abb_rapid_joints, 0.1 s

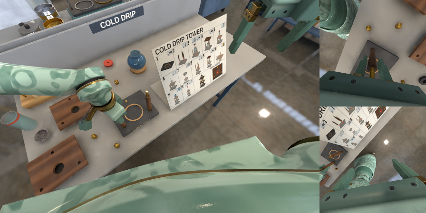R joints 124 72 -84 129 -117 137 19, 350 -306 1100, 0 0 -100, -18 -98 0, 110. L joints 101 30 -113 123 -126 85 19, 372 101 842, -1 0 -100, 78 62 0, 31. Torso joints 278. Base. Camera 153 -16 1293, 45 -11 -89, -24 -97 0
T_ROB_R: MoveAbsJ [123.7,72.2,-83.5,128.5,-117.2,137.1,19.1], vmax, fine, tool0;
T_ROB_R: g_MoveTo 110.0;
T_ROB_L: MoveAbsJ [100.6,29.6,-112.5,122.5,-126.1,84.6,18.7], vmax, fine, tool0;
T_ROB_L: g_MoveTo 31.1;
Set_torso [278.3];
Set_base [0.0,0.0,0.0];

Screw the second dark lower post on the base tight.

T_ROB_L: MoveAbsJ [96.5,31.0,-108.3,122.7,-129.7,89.3,45.4], vmax, fine, tool0;
